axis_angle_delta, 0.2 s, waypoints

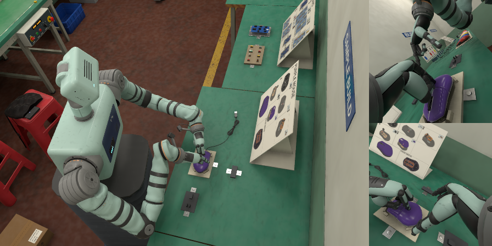R 388 29 107, 8 37 -93, 98 -20 0, 60, tips 13 -10 103, 13 88 104, 5 37 62. L 397 82 47, 7 -56 -82, -31 77 -55, 0, tips 18 -37 68, 14 -46 106, 5 -36 62. Base. Camera 529 -684 1238, -14 62 -77, 99 7 -13

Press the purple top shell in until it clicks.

right position: 0.2 -0.1 -0.1; rotation: 0.26 0.96 -0.01 0.1; gripper: 6.0; thumb: 0.0 0.0 0.0; index: 0.0 0.0 0.0; middle: 0.0 0.0 -0.1
left position: 0.1 -0.2 0.4; rotation: 0.91 0.40 -0.06 1.1; thumb: 0.1 0.1 0.0; index: 0.2 1.5 -0.5; middle: 0.0 0.0 0.0
